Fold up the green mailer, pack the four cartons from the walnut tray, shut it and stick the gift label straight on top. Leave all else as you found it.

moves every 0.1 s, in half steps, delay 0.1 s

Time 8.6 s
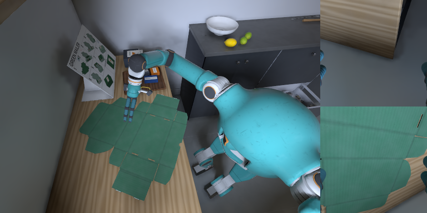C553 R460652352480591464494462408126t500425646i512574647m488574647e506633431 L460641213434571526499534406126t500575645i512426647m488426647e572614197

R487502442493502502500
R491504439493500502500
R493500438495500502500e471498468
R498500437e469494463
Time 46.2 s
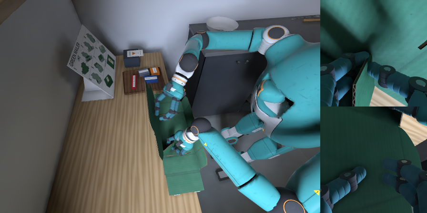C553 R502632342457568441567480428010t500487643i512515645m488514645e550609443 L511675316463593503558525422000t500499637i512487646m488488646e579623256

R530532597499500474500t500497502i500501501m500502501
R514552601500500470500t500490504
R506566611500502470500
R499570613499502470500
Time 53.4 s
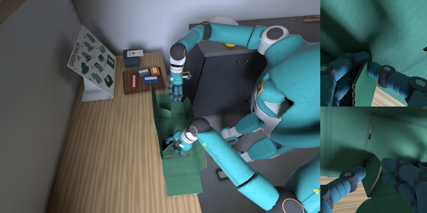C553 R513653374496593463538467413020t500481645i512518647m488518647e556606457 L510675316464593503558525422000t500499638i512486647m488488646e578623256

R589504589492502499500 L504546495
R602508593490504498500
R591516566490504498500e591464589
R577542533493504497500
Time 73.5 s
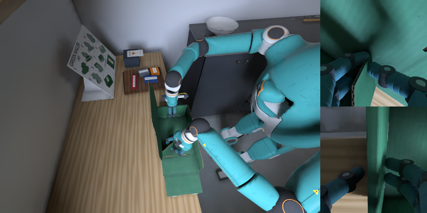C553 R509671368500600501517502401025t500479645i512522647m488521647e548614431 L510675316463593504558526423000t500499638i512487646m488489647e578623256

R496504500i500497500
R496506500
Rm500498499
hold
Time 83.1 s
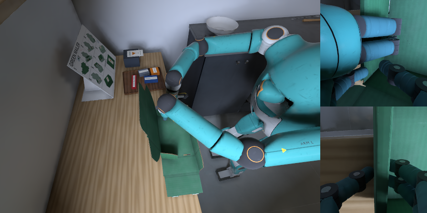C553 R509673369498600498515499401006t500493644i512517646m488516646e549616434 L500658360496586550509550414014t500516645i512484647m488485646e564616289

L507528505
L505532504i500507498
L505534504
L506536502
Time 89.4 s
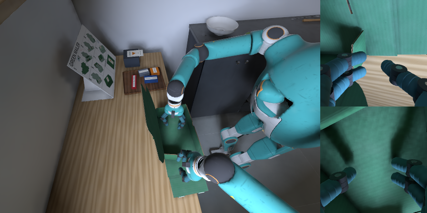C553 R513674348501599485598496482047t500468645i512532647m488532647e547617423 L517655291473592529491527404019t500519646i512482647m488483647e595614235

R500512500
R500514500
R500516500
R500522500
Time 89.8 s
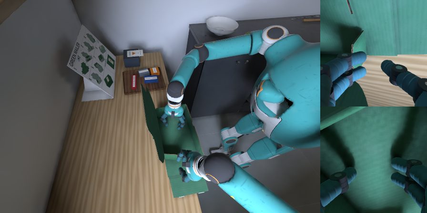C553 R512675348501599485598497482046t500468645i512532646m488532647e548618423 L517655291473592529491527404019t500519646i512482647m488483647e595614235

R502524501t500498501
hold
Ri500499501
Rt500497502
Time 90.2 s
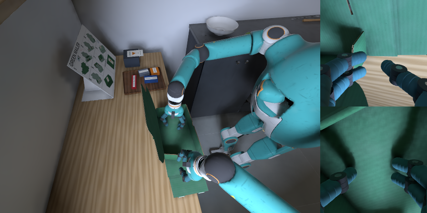C553 R512675348500599485598497482046t500468645i512532646m488532647e548618423 L518655291473592529491527404019t500519646i512482647m488483647e595614235

hold
R502526501 L488514491
R502528501 L472544477498498499500
R502530501t500496502i500499502 L470556478495496496500
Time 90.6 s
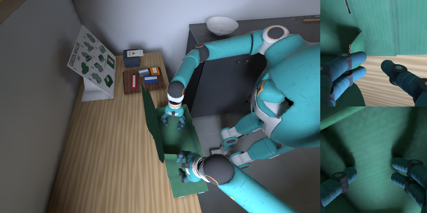C553 R512675348500599485598498482046t500468645i512532646m488532647e547618423 L514661288473592527493526404019t500519646i512482647m488483647e595616236

L482542496491494495500
L498524527487494495500
R500532500t500495502 L509512557482494496500
L508504569480494497500
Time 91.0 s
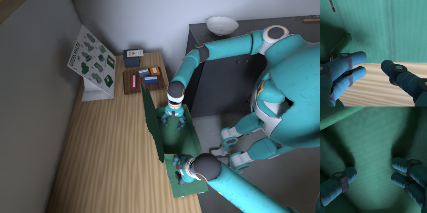C553 R512675348500599486598497482046t500468646i512532647m488532647e547618422 L515665296475595516498516401019t500519646i512482647m488483647e590618241

L502500563482494497500
L491498552484496498500
R502532501t500494501 L480498548487498500500
L473500543491500501500m500499499
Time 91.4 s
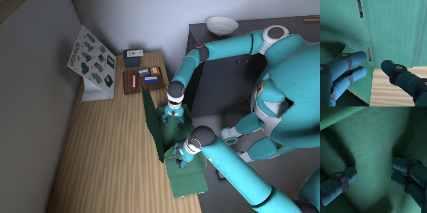C553 R513675348500599486598497482046t500468646i512532647m488532647e547618422 L514665306476597506500506400019t500519646i512482647m488483647e580617250

Rt500494501 L470502536493500502500
L467502526495500502500m500498500
L467502520495500502500
L479496511497500503500
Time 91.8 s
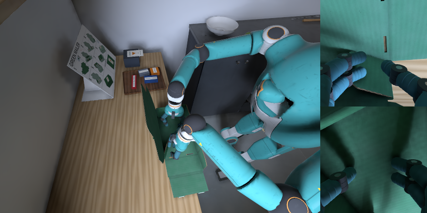C553 R513675348500599485598497482047t500468645i512531647m488532647e547618422 L507665313474597501500501400019t500519646i512482647m488482646e575617259

Rt500494502 L496484500
L515468488504502500500
L533456480514504497500
L557454468529510490500
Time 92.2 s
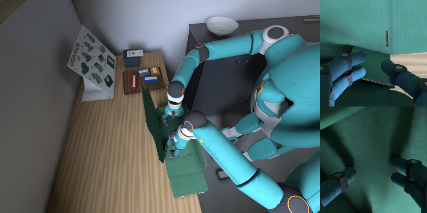C553 R513675348500599485598497482047t500468645i512531647m488532647e547618422 L511659311474596505499505400019t500519646i512482647m488482646e577615254

Ri500500501 L586460453549518484500
Rt500493501 L578470457546518485500
Ri500501501 L539486476524510492500m500501500
hold
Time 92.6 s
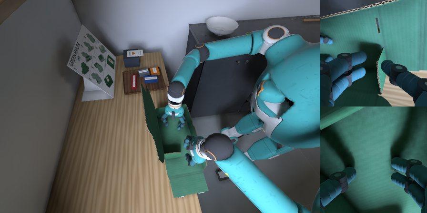C553 R513675348500599486598497482047t500467645i512531646m488532647e547618422 L526652304484593533490532406019t500519646i512482647m488482647e591616239

L496502500
hold
Rt500493502 L496502499
hold
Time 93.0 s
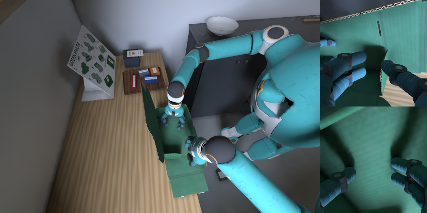C553 R513675348500599485598497482047t500467645i512531646m488532647e547618422 L526652304484593533490532406019t500519646i512482647m488482646e591616239

L518504481503500499500e525492477
Ri500502502 L565504441506500500500
L598506421510500502500
L600510437512500502500
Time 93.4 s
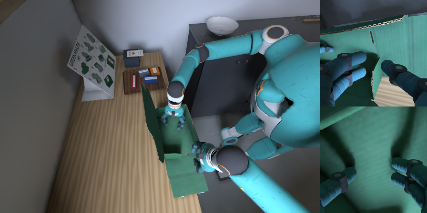C553 R513675348500599485598497482047t500468645i512531646m488532647e548618422 L538652295484591537490536407019t500519646i512482647m488482646e606613228

Rt500492502 L583530471511500500500
L566566501
L542586513
L506576513
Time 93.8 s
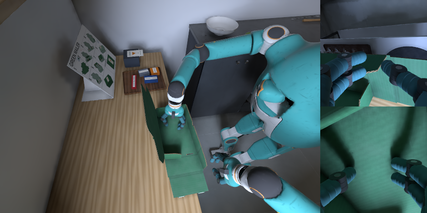C553 R513675348500599485598497482047t500467645i512531646m488532647e548618422 L553664293483590541490540409019t500519646i512482647m488482646e621614222

Ri500503502 L471554504498500499500
L445528492496500499500
L434510488494500498500
L434502495492500499500
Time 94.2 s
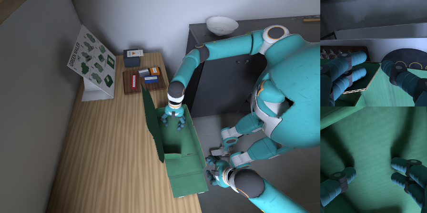C553 R513675348500599485598497482047t500467645i512531647m488532647e548618422 L545671292484590539490538408019t500519646i512482647m488482647e615621226

Rt500493502 L437502504492498499500
Ri500504502 L444504513493498497500
L449504522491496497500
L457502529487492495500
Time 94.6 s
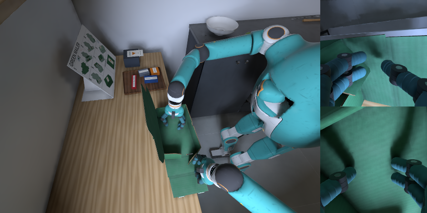C553 R513675348500599486598497482047t500468646i512531647m488532647e548618422 L533671294485593534492533406019t500519646i512482647m488483647e603623232

L463502535486492493500m500499500
L468500539485494490500
L475500544483494489500
L482500549481496489500
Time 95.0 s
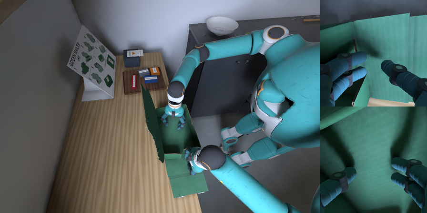C553 R513675348500599486598497482047t500468646i512531647m488532647e548618422 L527671304491597520499520402019t500519646i512483646m488482646e590623242

L491500552481500489500i500499500
L502500552485500490500
Ri500504501 L513502545486500493500
Rt500493501 L518502537487500495500
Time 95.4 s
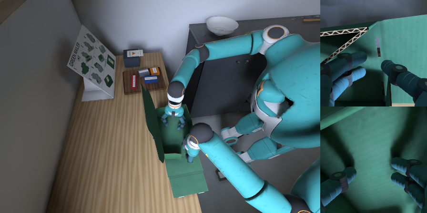C553 R513675348500599485598497482047t500468646i512532647m488532647e548618422 L529670314497600508500508400019t500519646i512483646m488482647e580622253

L512494526491500497500i500499500
L496482505
Ri500504502 L487466484501504498500t500501500i500497500m500499500
L491450467506512502500
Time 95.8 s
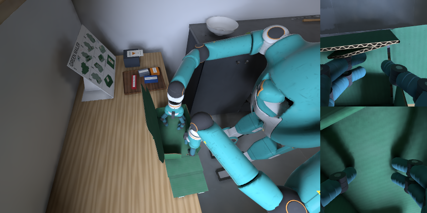C553 R512675348500599485598497482047t500468645i512532646m488532647e548618422 L529666315498600506499506400020t500519646i512482646m488482647e578619255

L514440452513524505500t500503500i500495500m500497500
L547432432522538508500t500503500e567468406
L555442433521536508500
L531470462511520504500i500500501
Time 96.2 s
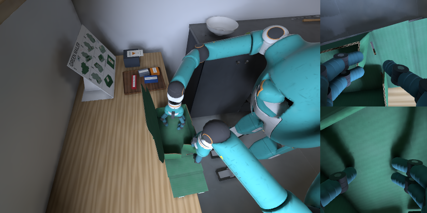C553 R513675348500599486598497482047t500468645i512531646m488532647e547618422 L537652303495598519477517404026t500522646i512477646m488479647e589613239

Rt500493502 L505494491i500501500
Ri500505502
hold
L496502499i500501500
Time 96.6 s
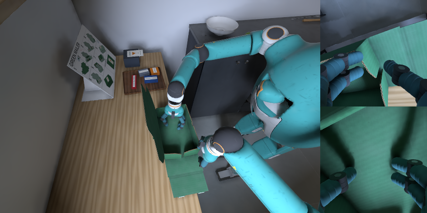C553 R513675348500599485598497482047t500468645i512532646m488532647e547618422 L538651302495598520474519405026t500522646i512478647m488479647e591613238

hold
L492502499
hold
hold
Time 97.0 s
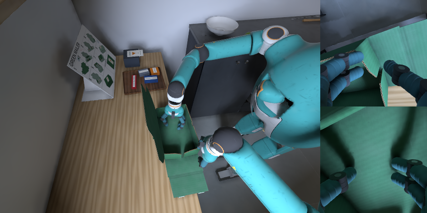C553 R513675348500599485598497482047t500468645i512532646m488532647e547618422 L537651302496598520474519405026t500522646i512479647m488479647e590612238

hold
L523518444506518513500t500507500i500493500m500493500
L551536393514536526500t500510500i500490500m500490500
R502532501i500504502 L560552379515542533500
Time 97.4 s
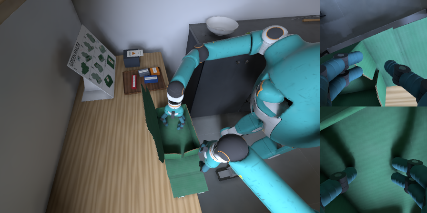C553 R512675348500599485598497482046t500469645i512532646m488532647e547618422 L542655291489596526460520410036t500527646i512474647m488474647e605612228

L548562400515542533500
L529574428514540531500
L517584449511534528500
L508596467507522515500
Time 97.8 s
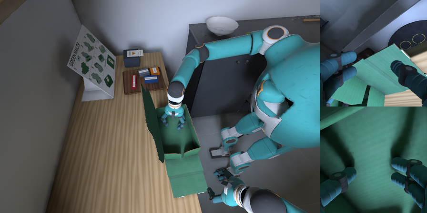C553 R513675348500599485598497482047t500468645i512532646m488532647e547618422 L551672274477588541431515429046t500532646i512469647m488469647e630611219

L502600484502508505500
L493572512
L491534535498500499500t500503500i500497500m500497500
Rt500492502 L491490535493498502500
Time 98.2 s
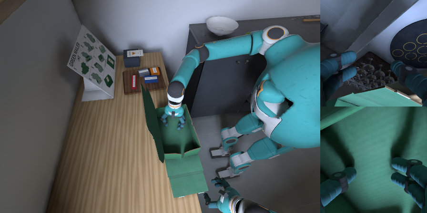C553 R512675348500599485598497482047t500468645i512532646m488532647e547618422 L550684276476588542430514431047t500533646i512469647m488469647e630620221

Ri500505502 L495462524490498503500t500504500i500496500m500496500
L497438514489498502500t500504500i500496500m500496500
L495428513491500501500t500504500i500496500m500496500e485456494
L493430514492504499500t500505500i500496500m500496500
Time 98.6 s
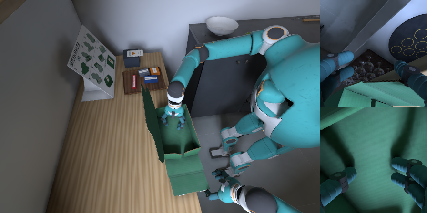C553 R512675348500599485598497482047t500468645i512532647m488532647e547618422 L550672280474590535430508429056t500537646i512464647m488464647e628614220

L489436519491508497500t500505500i500496500m500496500
L485444524491512497500t500505500
R500534500 L482452532490514498500t500504500i500497500m500497500
Rt500492501 L479460539484512503500
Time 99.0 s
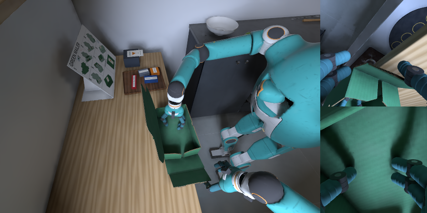C553 R512675348500599486598497482046t500468645i512532647m488532647e547618422 L547658286478593529425502434066t500543646i512460647m488460647e619611222

L476466549478510507500t500503500i500497500m500497500
L476476553475510510500
L477482556472512511500t500504499i500496500m500496500
L479490556471512508500
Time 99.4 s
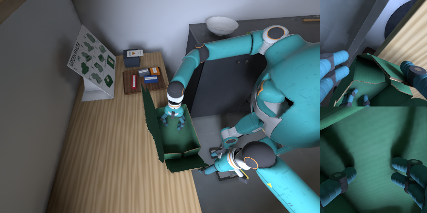C553 R512675348500599486598497482047t500468645i512532646m488532647e547618422 L543653296473595515421487441071t500546645i512458647m488458647e603612229

L480496554471512508500t500505500i500495500m500496500
L484504549470508512500t500504500i500497500m500497500
L487510546471506515500i500497500m500497500
L487514540475504514500
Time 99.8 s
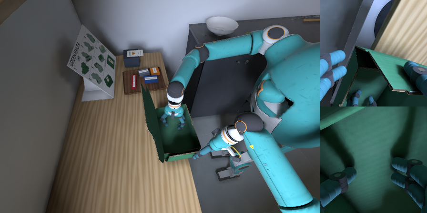C553 R512675348501599486598497482047t500468645i512532646m488532647e547618422 L540653307463593494420465452081t500551645i512454647m488454647e588614241

Rt500492502 L488514532477502515500t500499500i500499500m500499500e455496545
L488514526479498516500t500498501e462482539
L489512519484498513500t500497501e468478535
L489508511491498507500t500497501e480484518
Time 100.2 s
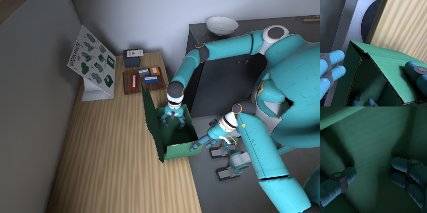C553 R512675348500599485598497482047t500468645i512532646m488532647e548618422 L538655312454587481425450457080t500550646i512453647m488453647e579611250

Lt500497500
Lt500497500
Rt500491502 Lt500497500
hold
hold
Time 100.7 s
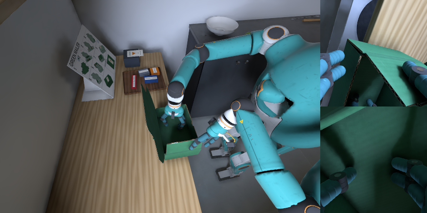C553 R512675348500599486598497482047t500468645i512532646m488532647e547618422 L538655312453586480425450457077t500548646i512453647m488453647e578610251

L496504499
L498506499
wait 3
L493502502496502500500t500496500i500505500m500505500
L490502503492502504500e489486513
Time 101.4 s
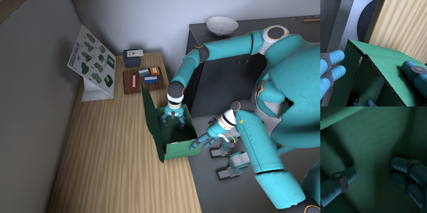C553 R512675348500599486598497482047t500468645i512532646m488532647e547618422 L538656312453586480425450457077t500548646i512453647m488453647e578610251

L490504503490500503500e486478516
L490504505491502501500t500497500i500505500m500505500e486482514
L491504507496510499500t500496500e493488506
L490506509500518494500t500496500i500505500m500505500
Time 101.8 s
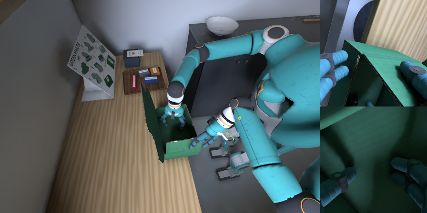C553 R512675348500599486598497482047t500468645i512532646m488532647e547618422 L537656313451584476425446461068t500544646i512459647m488459647e576607253

L490508509503522491500t500495500i500504500m500504500
L492510510505522487500t500495500i500505500m500504500
Rt500491503 L492512510507516481500t500495500m500503500
L491512507508510478500t500495500i500504500m500504500
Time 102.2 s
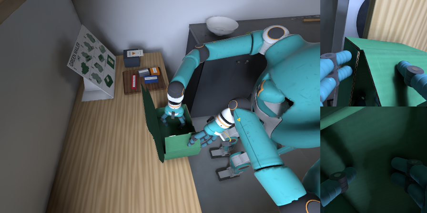C553 R512675348500599486598497482047t500468645i512532646m488532647e547618422 L536657315454588484417452471060t500541646i512464647m488464647e577606251

L492514505509504476500t500495500i500502500
Rt500491502i500505502 L492514504508502473500t500495500i500502500
L493514502508500473500t500498500i500501500m500501500
L491514501509500471500t500490499i500508499m500507499
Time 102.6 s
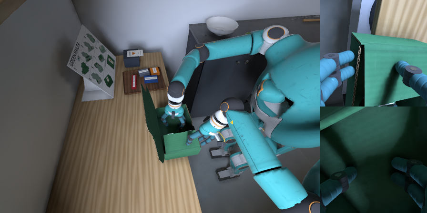C553 R512675348500599485598498482046t500468646i512532647m488532647e547618422 L535658317471595491409470471054t500538646i512467647m488467647e577605252

Rt500491501 L491508497510500461500t500481496i500515497m500514497
R502534501 L489500496514500452500t500475494i500518496m500518496
L485494494516500446500t500484496i500510497m500512497
L478490492516502451500t500492498i500508498m500510498
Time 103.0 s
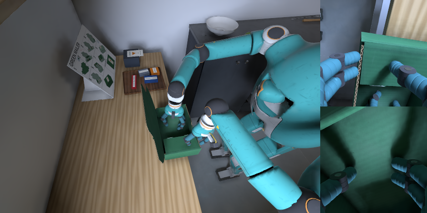C553 R513675348500599485598497482047t500467646i512531647m488532647e547618422 L535658317497600499405497470027t500521642i512478645m488475645e574606255

L461496490t500502502i500501501m500504500
L447504489500500500500t500511504i500493502m500495502
Ri500506502 L448508491490490522500t500516505i500487503m500488503
L458510493483478534500t500513504i500492502m500492502
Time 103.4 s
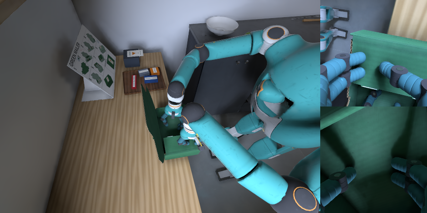C553 R513675348500599485598497482047t500467645i512531647m488532647e547618422 L527657315510599503405510470023t500519642i512479645m488479645e572605260

L467510496479468545500t500514503i500493501m500492501
L474510497475462550500i500497500m500496500
Ri500507502 L481516495479460544500i500496501m500494500
Rt500493501 L484520492484462532500t500503500i500494501m500495500
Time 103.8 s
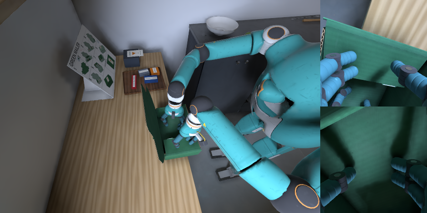C553 R513675348500599485598497482047t500467645i512531647m488532647e547618422 L521656315479597485417475450047t500534646i512469645m488470647e571603260

L488520485488462526500t500503500i500492502m500495500
R499532502 L492518480490460522500t500503500i500491502m500496500
Ri500508502 L494520476493456514500i500491502m500497500
Rt500493502 L495524479497452509500t500501500i500494502m500499500
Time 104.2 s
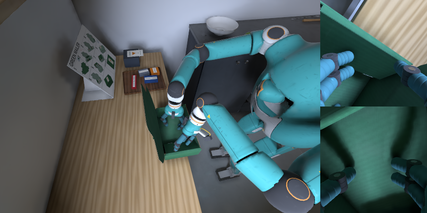C553 R513675348500599485598497482047t500467645i512531646m488532647e547618422 L519658312470591470440458432056t500537646i512463646m488465647e570605263

L498530482500446504500i500497501e492504522
Rt500493502 L497536484503444499500t500497500i500502500m500502500e490496522
L496532488508452495500i500504500e494504515
R502534501 L496530492515462493500t500495500i500508499m500505500
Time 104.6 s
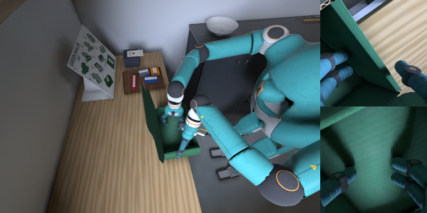C553 R512675348500599485598497482047t500468645i512532647m488532647e547618422 L519664309484591462474459413057t500536646i512459647m488465647e568607268

L495522496520470497500t500495499i500504499m500504499
L497522497522476498500
L496520494523478496500
L496518494523480496500t500495499i500504500m500504500
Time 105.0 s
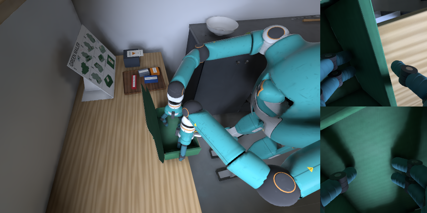C553 R512675348500599485598497482046t500468645i512532646m488532647e547618422 L519668309492596474490473404049t500532645i512463646m488469646e570610265

L495516496523480496500m500504500
L497514497523478496500i500505500m500504500
L495512496523478496500t500497500i500504500m500504500
L496508494520480497500t500497500i500504500m500504500
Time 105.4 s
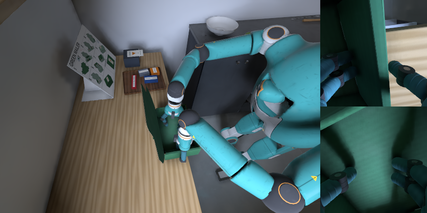C553 R512675348500599485598497482046t500468645i512532646m488532647e548618422 L519670308498599490505490401041t500527644i512466646m488471646e573614261

L498506493513488499500t500497500m500505500
L498504493t500497500i500503500
L496504494t500497500i500503500m500506500
L496504494i500503500m500506499
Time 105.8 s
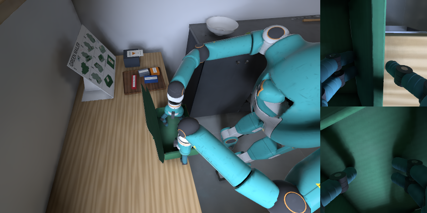C553 R512675348500599485598497482046t500468645i512532646m488532647e548618422 L519671308499600498512498401035t500523644i512470646m488472647e574615258

Lt500498500i500503500m500507499
Ri500506502 Lt500497500i500504500m500508499
Rt500492501 L497502497t500496499i500505499
Lt500495499i500505499m500509498
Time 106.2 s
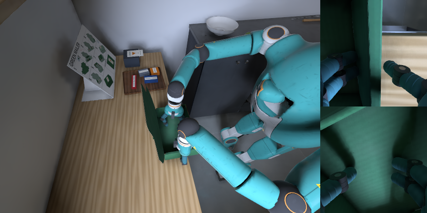C553 R512675348500599485598497482047t500468645i512532646m488532647e548618422 L519671307499600498512498401030t500520644i512472646m488474647e575615258

Lt500495499i500506499m500510498
Lt500495499i500507499m500511498
Rt500492502 Lt500495498i500508498m500512497
Lt500495499i500509498m500513497
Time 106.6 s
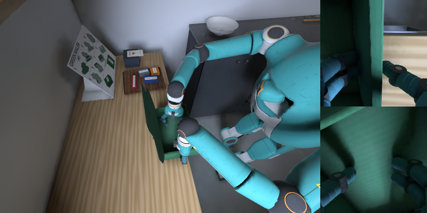C553 R512675348501599485598497482047t500468645i512532646m488532647e547618422 L519671308499600498511498401022t500515643i512474646m488476647e575615258

Lt500495498i500509498
Lt500494498i500510498m500514496
Lt500493498m500514496
Lt500493497i500510497m500515495
Lt500492497i500511497
Lt500491496i500512497m500516495
